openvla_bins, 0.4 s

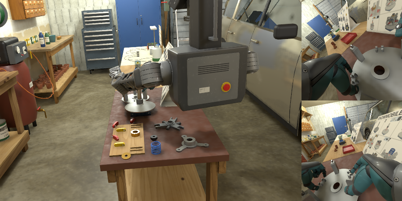R -39 -80 1989, -60 60 54, 41 -34 84, 28, tips 15 17 125, 15 77 125, 6 43 75, -10 40 66. L -189 -46 2076, 6 94 35, -22 35 -91, 28, tips 15 -17 124, 15 -77 125, 6 -44 74, -10 -40 66. Base. Camera 704, -6 -94 -34

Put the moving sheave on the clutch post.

128 132 129 128 128 128 70 128 130 128 128 126 128 128 128 128 128 128 128 128 133 130 128 128 130 70 128 126 128 128 130 128 128 128 128 128 128 128 128 128 128
